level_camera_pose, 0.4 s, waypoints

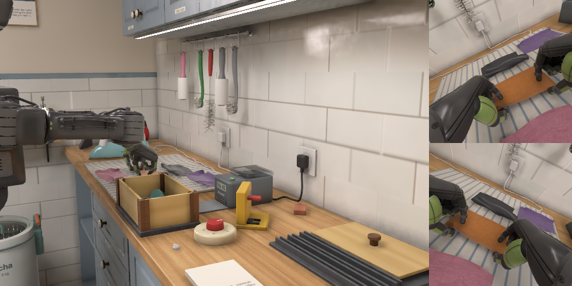R -262 372 1510, -14 96 24, 90 2 44, 13, tips 15 27 124, 15 66 126, 6 44 74, -10 40 66, -22 39 60. L -312 373 1618, 10 96 -26, -90 -2 -43, 13, tips 15 -27 124, 15 -66 125, 6 -43 74, -10 -40 66, -22 -39 59. Base. Camera 406, 0 17 99, 100 1 0
R434593628486596524590502544013t500500500i500500500m500500500r500500500l500500500 L422593654510596474410498457013t500500500i500500500m500500500r500500500l500500500 B500500500

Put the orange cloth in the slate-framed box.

R435594628486596524590502544013t500499501i500500499 L422594655510596474410498457013i500501500
